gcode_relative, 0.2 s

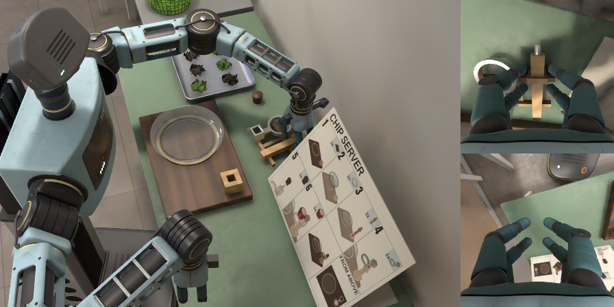R 362 -300 200, 0 1 -100, -12 99 1, 18, tips 19 -17 131, 19 17 131, -19 17 131, -19 -17 131. L 594 214 39, 0 0 -100, 52 -85 0, 31, tips 19 24 131, 19 -24 131, -19 -24 131, -19 24 131. Base. Camera 455 -683 1200, -3 58 -81, 100 6 1

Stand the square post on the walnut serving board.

T2 G91 G1 X-0.8 Y0.4 Z-1.2 A0.0 B0.0 C0.0 S31.4
